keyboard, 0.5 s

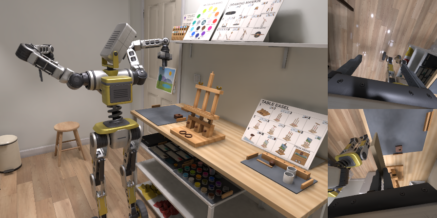R 11 206 1782, -1 95 -32, 83 18 52, 8. L -796 283 1589, 0 100 0, 84 0 55, 110. Base. Camera 612, 1 29 96, 100 -3 0

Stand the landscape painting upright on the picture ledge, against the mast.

R> x8 B -142 0 -0.4
